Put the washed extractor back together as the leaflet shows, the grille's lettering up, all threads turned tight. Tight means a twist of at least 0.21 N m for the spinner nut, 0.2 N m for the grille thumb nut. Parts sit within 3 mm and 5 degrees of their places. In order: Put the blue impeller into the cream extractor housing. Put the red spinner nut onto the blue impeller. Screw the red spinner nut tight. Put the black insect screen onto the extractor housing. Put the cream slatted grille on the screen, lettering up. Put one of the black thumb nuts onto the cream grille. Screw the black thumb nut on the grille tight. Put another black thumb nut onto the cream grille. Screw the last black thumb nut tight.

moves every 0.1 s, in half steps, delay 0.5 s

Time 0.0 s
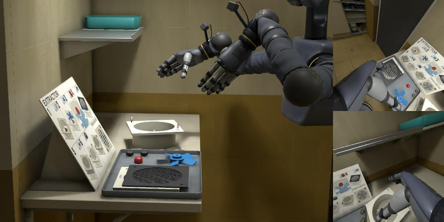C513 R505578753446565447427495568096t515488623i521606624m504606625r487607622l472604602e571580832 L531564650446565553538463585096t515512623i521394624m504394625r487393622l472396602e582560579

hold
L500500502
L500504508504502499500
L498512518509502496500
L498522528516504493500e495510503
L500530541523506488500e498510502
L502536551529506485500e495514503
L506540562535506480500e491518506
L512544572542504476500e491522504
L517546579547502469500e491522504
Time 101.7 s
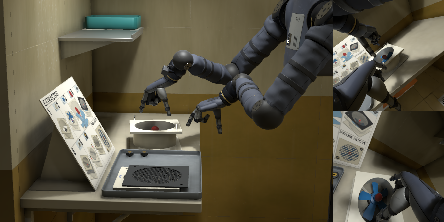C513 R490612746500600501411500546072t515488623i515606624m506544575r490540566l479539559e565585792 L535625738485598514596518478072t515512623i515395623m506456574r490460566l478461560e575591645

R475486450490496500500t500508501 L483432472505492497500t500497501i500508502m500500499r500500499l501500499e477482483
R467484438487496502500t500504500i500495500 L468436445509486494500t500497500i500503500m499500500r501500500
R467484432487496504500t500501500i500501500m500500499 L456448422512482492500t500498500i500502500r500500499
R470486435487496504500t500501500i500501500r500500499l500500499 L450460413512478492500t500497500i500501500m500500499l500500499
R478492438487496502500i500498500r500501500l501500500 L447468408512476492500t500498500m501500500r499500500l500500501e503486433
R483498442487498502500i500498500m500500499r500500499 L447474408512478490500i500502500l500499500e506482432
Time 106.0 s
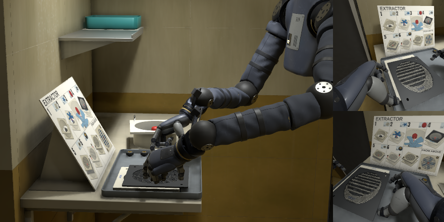C513 R501628667495582443400499507055t515499625i515594626m506544574r490540566l479539560e575598759 L498628609502582558600501495055t515501624i515406625m506456574r490460566l479461559e597570586

R501516496 L501516504
R499512496 L501512506
L500508508
R500502498 L500506508
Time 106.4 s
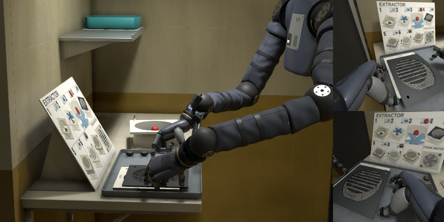C513 R502633666496582443400499506055t515499625i515594626m506544574r490540566l479539560e576598759 L498633609502582558600501495055t515501624i515406625m506456574r490460566l479461559e596572588

R500500498 L502504511
L502502513500500500500
R498500498 L502502513
L502502511
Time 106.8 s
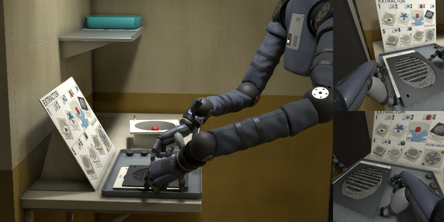C513 R502636665496582443400499506055t515499625i515594626m506544574r490540566l479539560e576598757 L498635610502582557600501495055t515501624i515406625m506456574r490460566l479461559e596573589

R499500496 L500502508
R499500494m500500499 L500502508
Rr500500499l500500499
Rm500500498 Lt501499500i500502500
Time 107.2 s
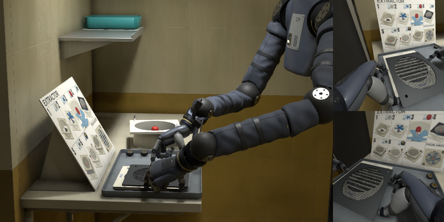C513 R502636665495582443400499506055t515499625i515594626m506544574r490540566l479539560e576598757 L499636613502582557600501495055t515501624i515405625m506456574r490460566l479461559e597574589

Ri501499500 Lt502499500
Rr500500499
Lt503498500
R502500500 L500502502i501503501
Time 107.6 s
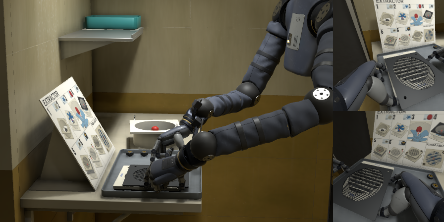C513 R501636664495582443400499506055t514499625i514594626m506544573r490540565l479539559e576598756 L499636613502582557600502495056t513502624i515405625m506456574r490460566l479461559e597574589

R501500504 L500502498
R501500506t501501500l500500499 L500502498t503498501
L500502498
Ri500499500
Ri500501500m500500502r500500502l501500502 L500504500
R500500500 L500504502
R498500498 L499504504t500501500i499502500
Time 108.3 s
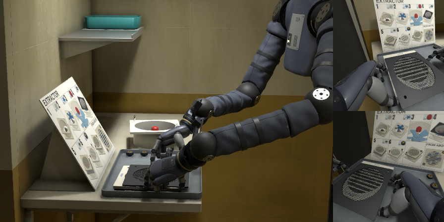C513 R502636665495582443400499506055t514499625i515594625m506544572r490540565l479539558e576598757 L499636613502582557600502495054t515500624i516406625m506456574r490460566l479461559e597574589

hold
hold
L500500500500500500500t499500500
Lt499499500i498501501
Rt501499500
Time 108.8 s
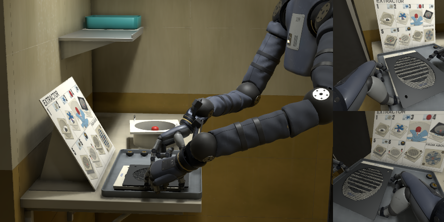C513 R502636665495582443400499506054t515500625i515594625m506544574r490540566l479539560e576598757 L499636613502582557600502495054t516500625i516406626m506456574r490460566l479461559e597574590

Li499500500
Li501499499
Li501496499
R502500502 L498500500i501497500
R501500504 L498500500500500498500i501499500
Li500501500
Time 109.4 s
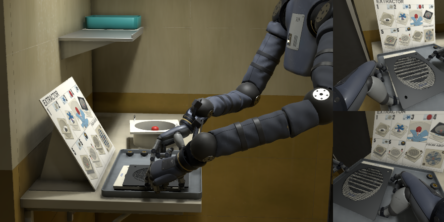C513 R501636665496582443400499506055t515499625i515594625m506544574r490540566l479539560e576598757 L499636613501582557600502495054t515501625i514407626m506456574r490460566l479461559e597574590

L500502500
R500500498 L500502502
R501500496 L501500504t500500499
R501500494 L501500506
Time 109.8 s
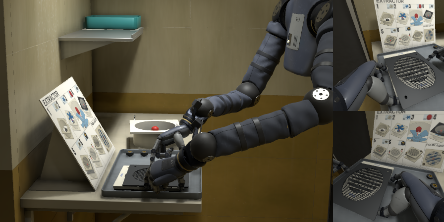C513 R502636665495582443400499506055t515499625i515594625m506544574r490540566l479539560e576598757 L498636613502582557600501495055t515501625i515404626m506456574r490460566l479461559e596574590

R499500494t500501500 L501500506
L501500506t501500500
Li501501500
R501498496500500500500 Lt502500501
